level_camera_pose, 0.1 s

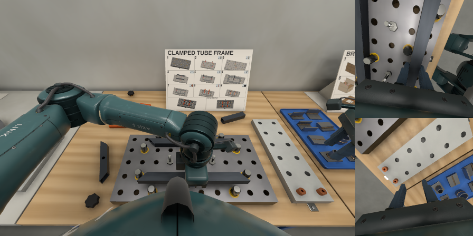R 468 359 228, -1 100 0, 37 0 93, 42. L 42 409 165, 0 100 0, 0 0 -100, 25. Base. Head 0 45. Camera 1351, 0 71 71, 100 0 0
R617590307499600500537500593042 L510602291500600500500500400025 B500500500 E500500

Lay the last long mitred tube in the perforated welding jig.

L511603291501600500500500400000 E499500
